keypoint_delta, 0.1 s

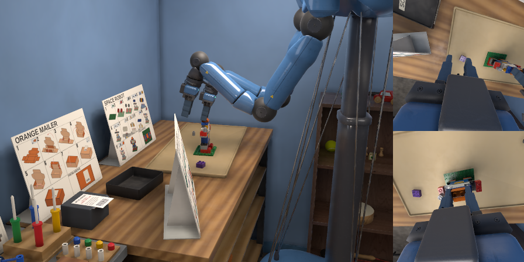R 39 526 2022, -24 97 5, 18 0 98, 30. L -42 439 1765, -24 97 10, 19 -5 98, 30. Base. Camera 706, 0 28 96, 100 0 0

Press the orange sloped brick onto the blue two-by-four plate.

R500505500505500530494501470 L500500500 B500500500
